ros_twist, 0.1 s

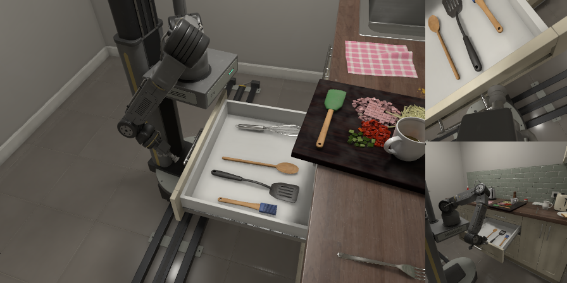R 188 -342 750, 72 10 -69, -13 -95 -27, 40. Base. Camera 676 -882 1583, -36 58 -73, 88 47 -6

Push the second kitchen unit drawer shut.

twist: {linear: {x: -0.067, y: -0.067, z: -0.202}, angular: {x: -0.12, y: -0.38, z: -0.27}}
gripper: {position: 0.040}
cmd_vel: {linear: {x: 0.000, y: 0.000}, angular: {z: 0.00}}
